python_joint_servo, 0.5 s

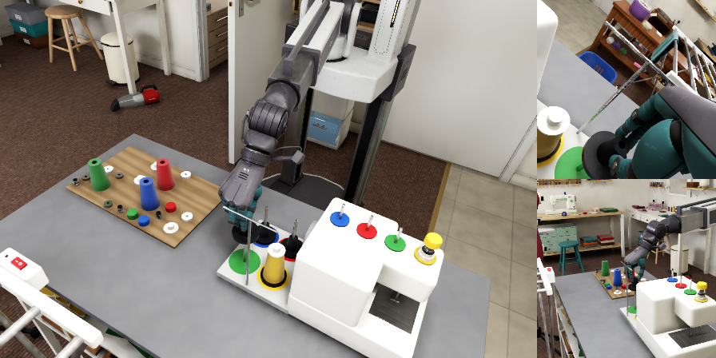R joints -15 84 115 -8 -47 14, 731 184 173, 0 1 -100, 100 9 1, 16, tips 15 29 122, 23 63 123, 7 58 123, -8 29 64, -17 30 57. Torso joints 694. Base. Camera 1201 523 798, -65 -39 -65, -56 82 6
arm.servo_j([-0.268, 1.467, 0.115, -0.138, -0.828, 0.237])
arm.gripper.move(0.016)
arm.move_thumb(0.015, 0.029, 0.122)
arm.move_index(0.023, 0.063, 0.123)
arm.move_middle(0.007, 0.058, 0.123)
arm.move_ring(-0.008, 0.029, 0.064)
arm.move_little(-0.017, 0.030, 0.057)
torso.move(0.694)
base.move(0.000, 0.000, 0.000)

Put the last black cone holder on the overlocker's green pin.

arm.servo_j([-0.269, 1.387, 0.122, -0.150, -0.749, 0.255])
arm.gripper.move(0.001)
arm.move_thumb(0.015, 0.037, 0.120)
arm.move_index(0.023, 0.061, 0.122)
arm.move_middle(0.006, 0.052, 0.121)
arm.move_ring(-0.008, 0.029, 0.063)
arm.move_little(-0.016, 0.031, 0.057)
